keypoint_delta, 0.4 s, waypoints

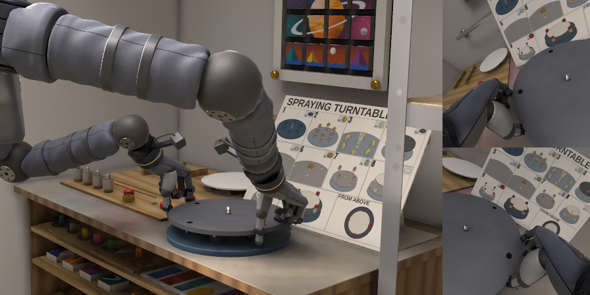R 107 423 1364, -11 98 19, 69 -6 72, 51, tips 11 2 124, 12 93 125, 6 44 70, -10 41 63, -21 40 57. L -83 422 1510, 15 99 -2, -53 6 -85, 34, tips 12 -14 124, 13 -82 125, 6 -43 72, -10 -40 65, -21 -39 59. Base. Camera 461, 0 18 98, 100 -1 0

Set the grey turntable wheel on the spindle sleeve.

R509498494495500495501500505t504495500i503503500m500500504r500500502l500500502 L489498508499500496505500504t503505501i502498501m500500502r500500500l500500500 B500500500
